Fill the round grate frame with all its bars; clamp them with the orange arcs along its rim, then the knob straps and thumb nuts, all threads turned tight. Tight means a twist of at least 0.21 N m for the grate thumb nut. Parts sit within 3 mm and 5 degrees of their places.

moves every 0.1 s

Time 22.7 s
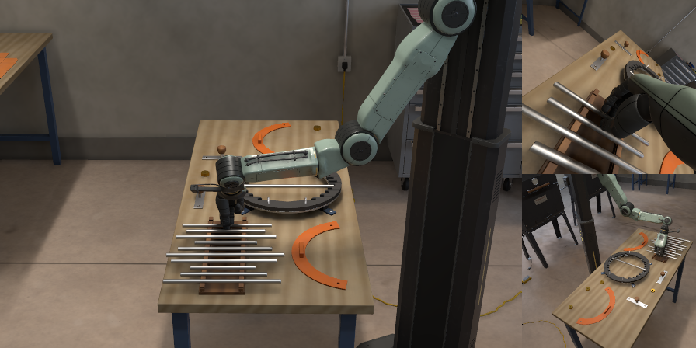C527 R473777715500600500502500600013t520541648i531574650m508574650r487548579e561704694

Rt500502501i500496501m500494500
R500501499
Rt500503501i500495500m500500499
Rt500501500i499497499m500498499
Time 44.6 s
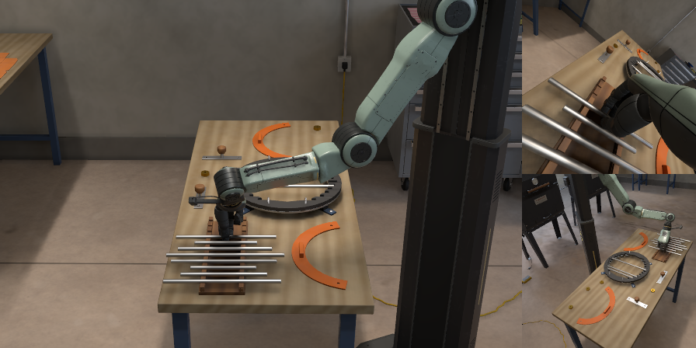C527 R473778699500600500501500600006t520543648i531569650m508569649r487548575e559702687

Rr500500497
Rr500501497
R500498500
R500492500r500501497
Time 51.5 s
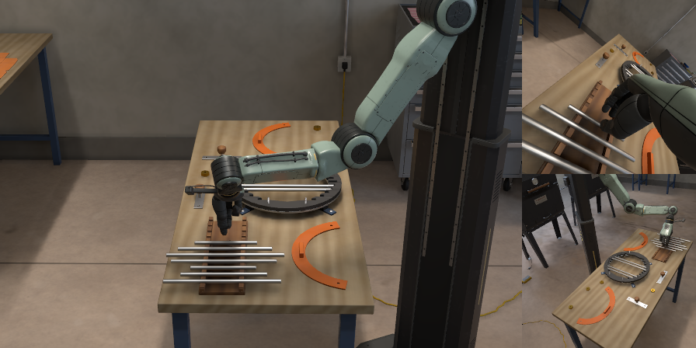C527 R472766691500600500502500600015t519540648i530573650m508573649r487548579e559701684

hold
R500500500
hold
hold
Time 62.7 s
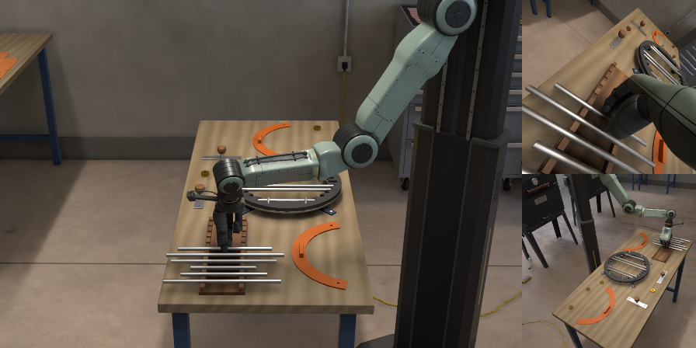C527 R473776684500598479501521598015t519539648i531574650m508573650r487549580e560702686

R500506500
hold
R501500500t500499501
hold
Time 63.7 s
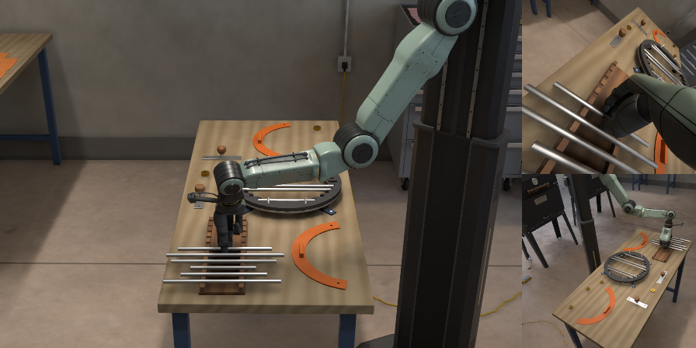C527 R473777684500598479501521598014t520540649i531573650m508573650r487549580e560703686

Rt500504500i500494500m500495500
Rt500500499m500498500
Rt501511497i499495498m499496498r500500499
Rt502521493i498491496m499492496r500500496
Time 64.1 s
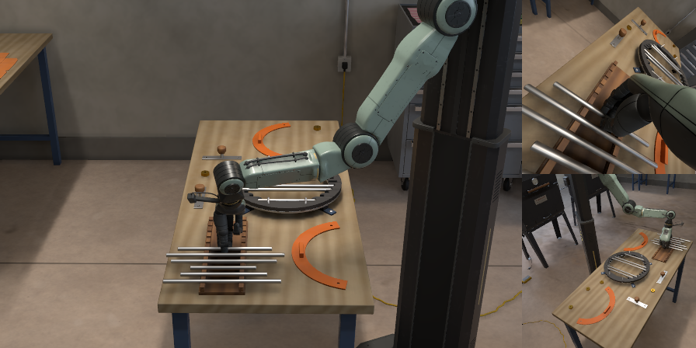C527 R473778684500598479501521598008t519542649i531569650m508569650r487549579e560703686

Rt503528489i497488494m499489494
Rr500500496
Rt503526490i498487495m499488494r500500497
Rr500500497
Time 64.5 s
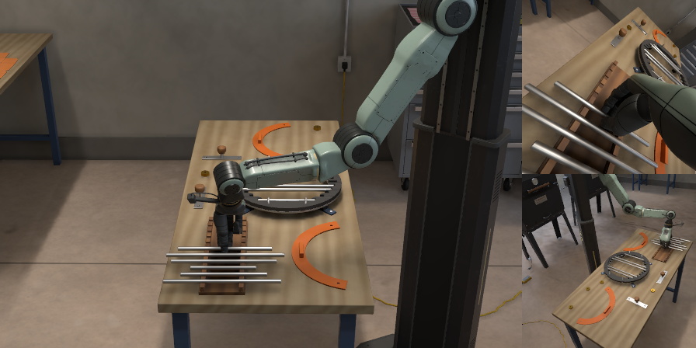C527 R473778684500598479501521598006t519544649i531569650m508569649r487549574e560703686

Rr500501497
hold
R500495500r500501497
R500488500
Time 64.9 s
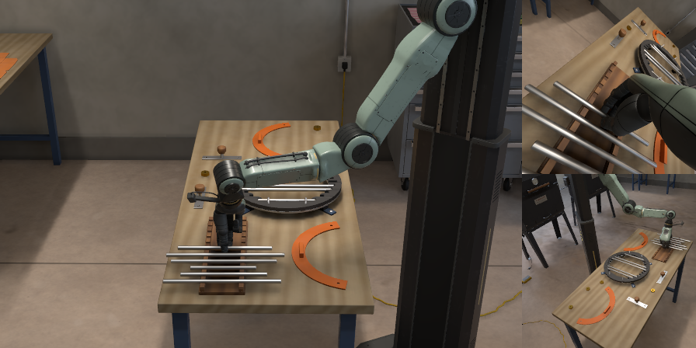C527 R473776684500598479501521598006t519544649i531569650m507569649r487550571e560703686

R502477503501500500500r500501497
R505465508503500500500
R510462517504500500500
R516466527506500499500r500501499
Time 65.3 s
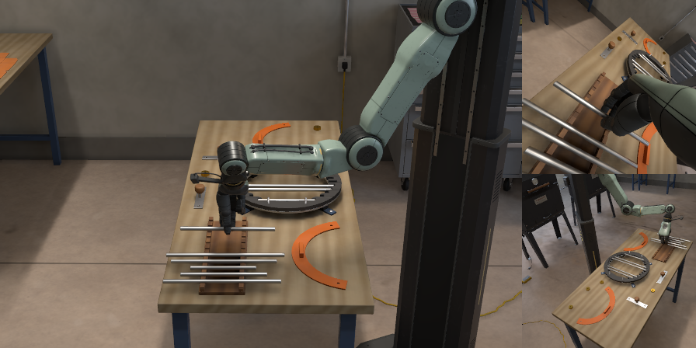C527 R476762689499599484501516599006t519544649i531569650m507569649r486551568e563705688

R522476535509500499500
R524485540511500500500
R526493542511500500500
R526498542511500499500
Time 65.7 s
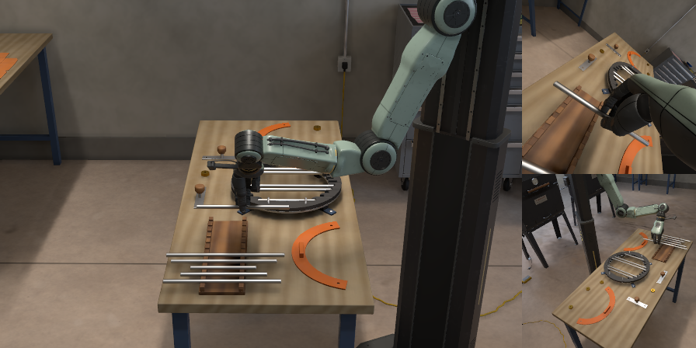C527 R487756707500600499501501600006t519544649i531569650m507569649r486552568e573710692

R526500542511500499500
R526500542512501500500
R526500542512501500500
R526500542512500500500
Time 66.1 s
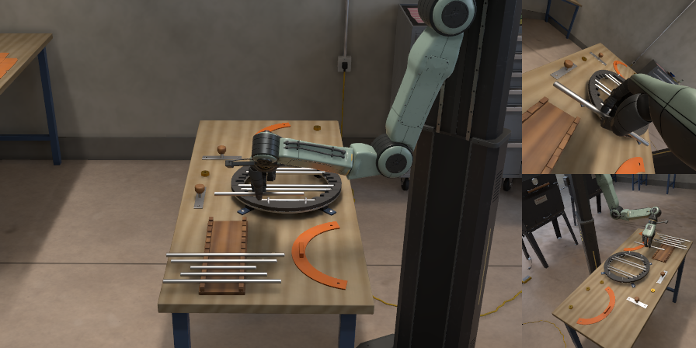C527 R498757727500599515501485599006t519544649i531569650m507569649r486552568e585715696

R526500543511500500500
R526501543511500500500
R526503542512500500500
R526506541512501500500
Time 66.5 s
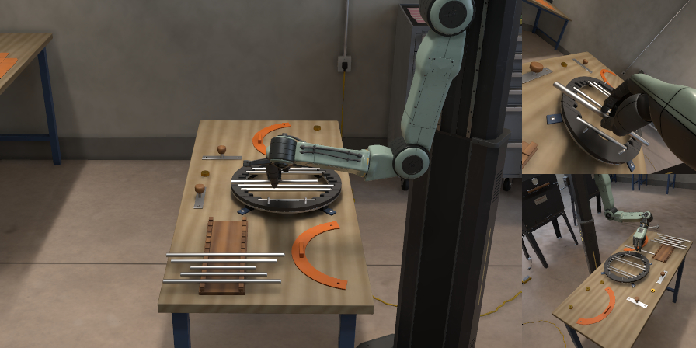C527 R510757746501595531501469595006t519544649i531569650m507569649r486552568e598717699

R524512538511501500500
R520520533509500500500
R514523524507500500500
R508521512
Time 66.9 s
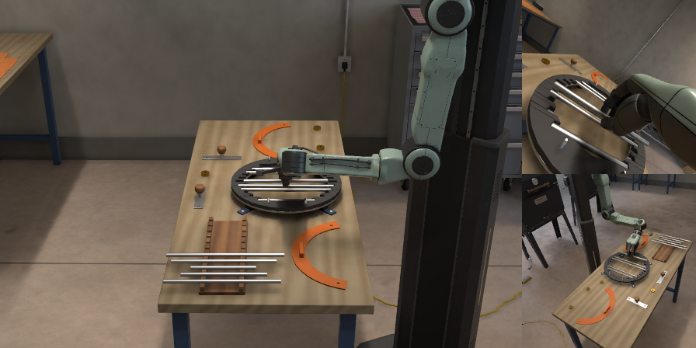C527 R517764758501591541502459591006t519544649i531569650m507569649r486552568e606718700

R503515504
R500507501
hold
hold
hold
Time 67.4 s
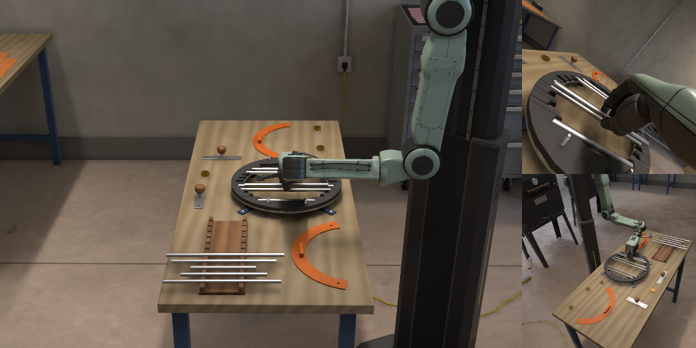C527 R518768760501591542502458591006t519544649i531569650m507569649r486552568e606718700

hold
R500505499500501500500
R499510499501502500500
R499511500
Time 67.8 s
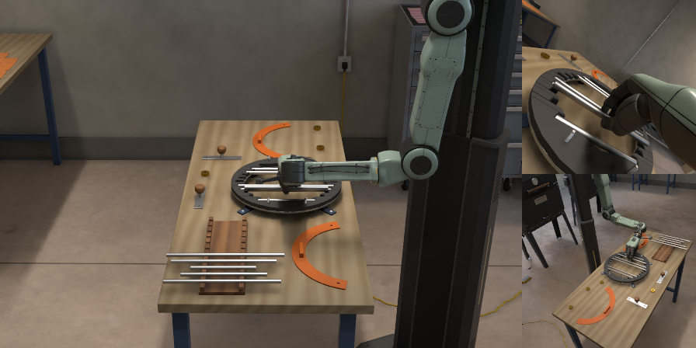C527 R518771759502590543503457590006t519544649i531569650m507569649r486552568e605718700

R499510500500501500500
R500509500
R500508499
hold
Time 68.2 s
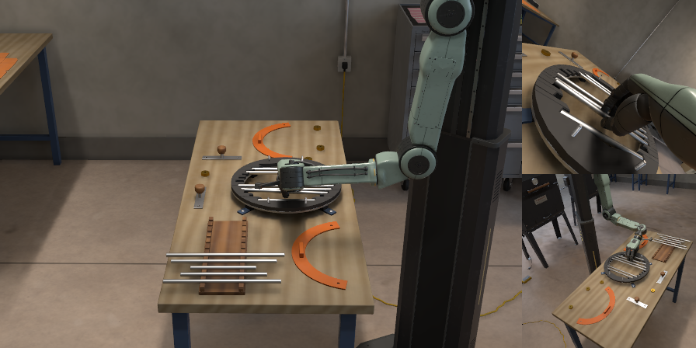C527 R518775759502590543504457590006t519544649i531569650m507569649r486552568e604718700

hold
R500503500
Ri497486495
hold
hold
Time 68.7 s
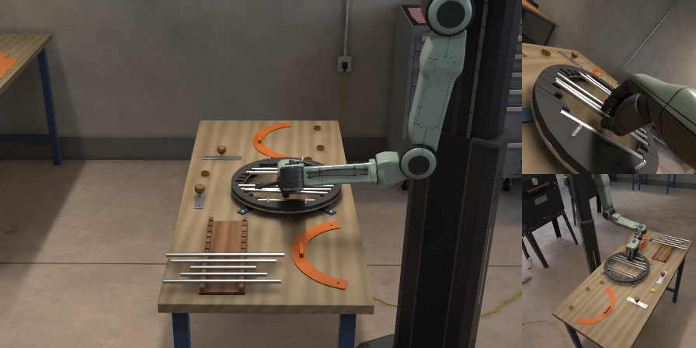C527 R518775759502590543504457590006t519544649i531569650m507569649r486552568e604718700

R500497500
R500491500
R500486500
R500485500
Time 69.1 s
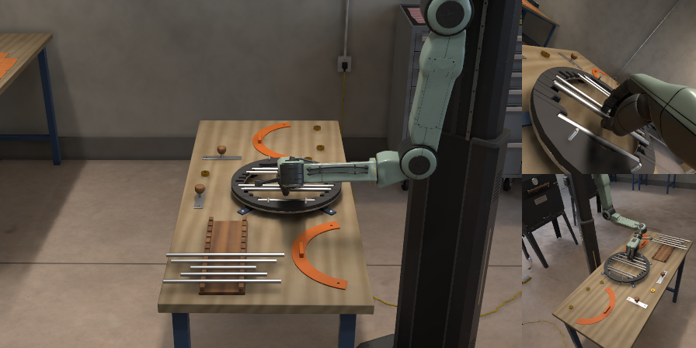C527 R518771759502590543504457590006t519544649i531568650m507569649r486552568e604718700

R500490500
R501496500
R500499500500500499500
hold
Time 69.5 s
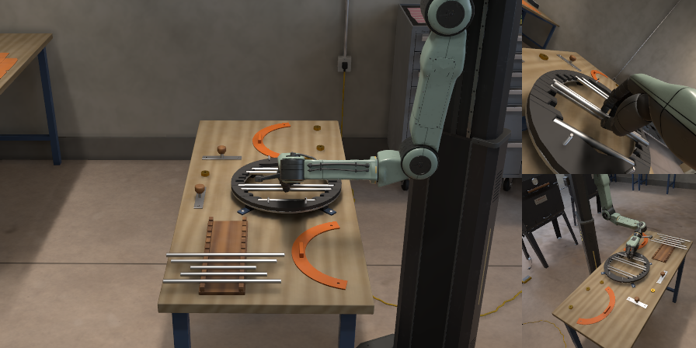C527 R518769759503590543503457590006t519544649i531568650m507569649r486552568e605718700

hold
hold
R502506499500499501500
R502513499
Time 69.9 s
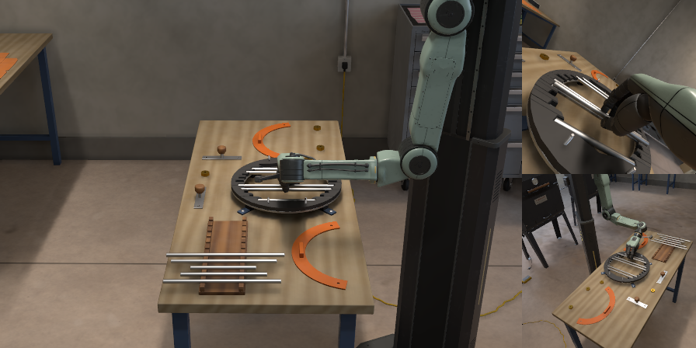C527 R518769759502590543503457590006t519544649i531568650m507569649r486552568e605718700

R501514499
R500511500
R500506500
hold
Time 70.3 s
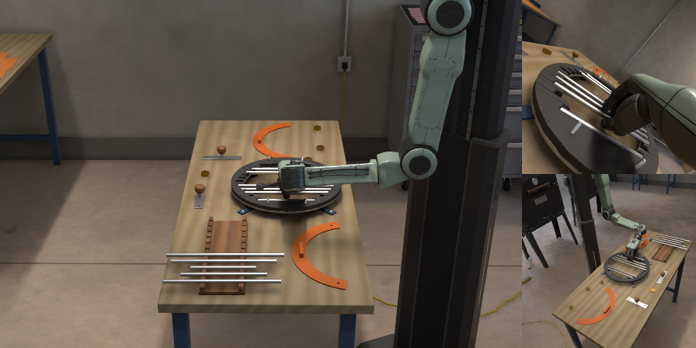C527 R518775759502590543503457590006t519543649i531568650m507569649r486552568e604718700

hold
R500500500
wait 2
Rt502520493i497490496m500491496
Rt501507498i499496499m500497499
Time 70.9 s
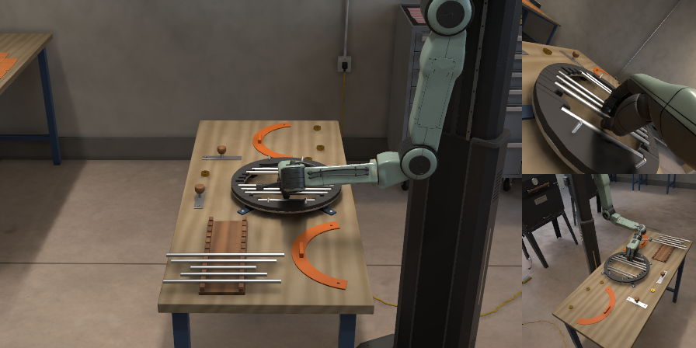C527 R518775759502590543503457590006t519543649i531568650m507569649r486552568e604718700

Rt500499500i501500500m500501500
Ri501501500
hold
Rt500500499i500502500m500502500
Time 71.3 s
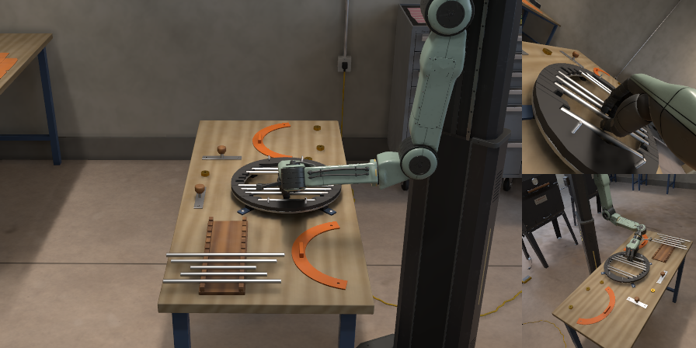C527 R518775759502590543503457590009t519541649i531569650m507570649r486552568e604718700

Rt500498499i500504500m500504500
Ri500505500m500504500
Rt500498500i500505500m500504500
Ri500505501m500504501
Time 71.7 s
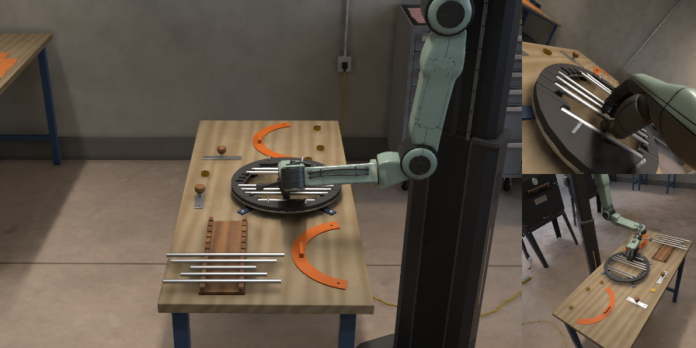C527 R518775759502590543503457590013t519540648i531571649m507573648r486552568e604718700

hold
Ri501505502
R500500500
R500493499t500498501m499502501
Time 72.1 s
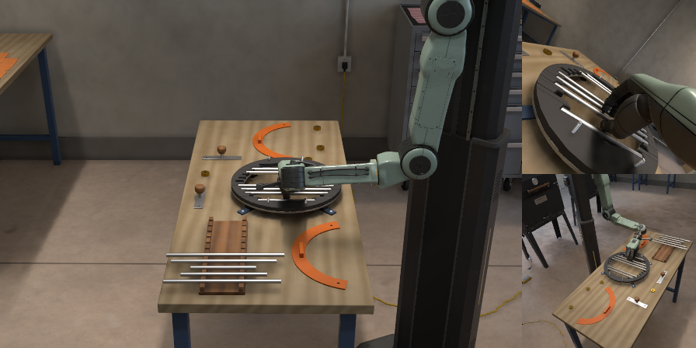C527 R518775759502590543503457590015t519539648i531573650m507575649r486552568e604718700

R499483496i501505501
R496470492499500500500i500502500m500498500r500499502
R491462487497500500500t501501500i500498500r500498506
R482466478495500500500i499497499m501498500r500499506
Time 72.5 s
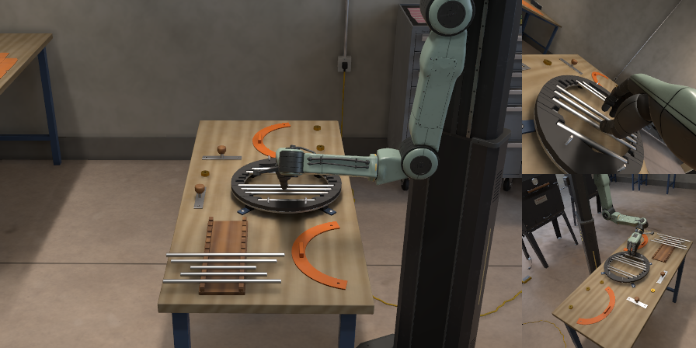C527 R515761754501592540503460592017t519538649i531575651m507574650r487550572e605718700

R473476469492500500500m501499500r500499507
R468487462491499500500r500499506
R466495459490499500500r500499505
R468499458489500500500
